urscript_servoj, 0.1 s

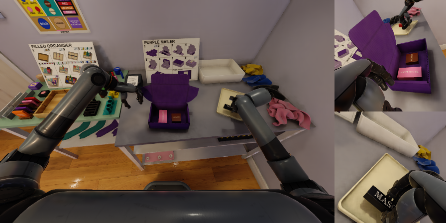R joints 4 42 -6 106 20 -75 42, 561 -413 49, -2 1 -100, 91 -40 -2, 17, tips 17 31 124, 25 64 125, 6 64 125, -14 62 121. L joints 22 50 -14 118 79 -81 -10, 514 173 149, -15 -9 -99, -55 84 0, 47, tips 17 -15 123, 26 -78 124, 6 -79 125, -15 -79 121. Torso joints 604. Base. Head 0 53. Camera 125 -1 590, 61 0 -80, 0 -100 0
servoj([0.0739, 0.7318, -0.1115, 1.8587, 0.3460, -1.3004, 0.7307]) # right
rq_move(211) # right
set_thumb([0.017, 0.031, 0.124]) # right
set_index([0.025, 0.064, 0.125]) # right
set_middle([0.006, 0.064, 0.125]) # right
set_ring([-0.014, 0.062, 0.121]) # right
servoj([0.3849, 0.8786, -0.2497, 2.0574, 1.3806, -1.4120, -0.1827]) # left
rq_move(131) # left
set_thumb([0.017, -0.015, 0.123]) # left
set_index([0.026, -0.078, 0.124]) # left
set_middle([0.006, -0.079, 0.125]) # left
set_ring([-0.015, -0.079, 0.121]) # left
set_torso([0.604])
set_base([0.000, 0.000, 0.0000])
set_head([0.0002, 0.9193])

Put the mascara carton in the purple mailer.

servoj([0.0714, 0.7681, -0.0893, 1.9474, 0.4431, -1.3324, 0.6341]) # right
rq_move(250) # right
set_thumb([0.019, 0.050, 0.117]) # right
set_index([0.024, 0.053, 0.122]) # right
set_middle([0.006, 0.058, 0.123]) # right
set_ring([-0.014, 0.059, 0.120]) # right
set_base([0.000, 0.000, 0.0004])
